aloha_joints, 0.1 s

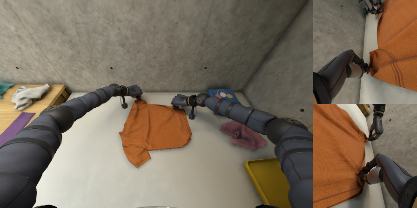R joints 60 37 -84 73 92 -25 -47, 640 -128 28, 31 5 -95, 40 90 18, 0, tips 15 37 125, 21 52 126, 6 51 125, -13 47 122, -27 49 109. L joints 66 22 -87 44 120 -26 -80, 733 129 30, 41 -1 -91, -37 91 -17, 0, tips 11 -49 122, 22 -49 125, 5 -52 128, -13 -47 121, -28 -49 109. Torso joints 719. Base. Head 0 49. Camera 128 0 648, 66 0 -75, 0 -100 0
[1.144, 0.384, -1.526, 0.770, 2.089, -0.450, -1.400, 0.00, 0.011, -0.049, 0.122, 0.022, -0.049, 0.125, 0.005, -0.052, 0.128, -0.013, -0.047, 0.121, -0.028, -0.049, 0.109, 1.047, 0.638, -1.465, 1.275, 1.602, -0.432, -0.829, 0.00, 0.015, 0.037, 0.125, 0.021, 0.052, 0.126, 0.006, 0.051, 0.125, -0.013, 0.047, 0.122, -0.027, 0.049, 0.109, 0.719, 0.000, 0.000, 0.000, -0.001, 0.850]

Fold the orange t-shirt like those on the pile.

[1.142, 0.381, -1.520, 0.763, 2.091, -0.454, -1.408, 0.00, 0.019, -0.078, 0.104, 0.018, -0.028, 0.115, 0.005, -0.036, 0.120, -0.013, -0.047, 0.121, -0.028, -0.049, 0.109, 1.047, 0.638, -1.466, 1.275, 1.601, -0.431, -0.828, 0.00, 0.021, 0.076, 0.104, 0.019, 0.028, 0.115, 0.005, 0.040, 0.119, -0.013, 0.047, 0.122, -0.028, 0.049, 0.109, 0.719, 0.000, 0.000, 0.000, 0.000, 0.850]
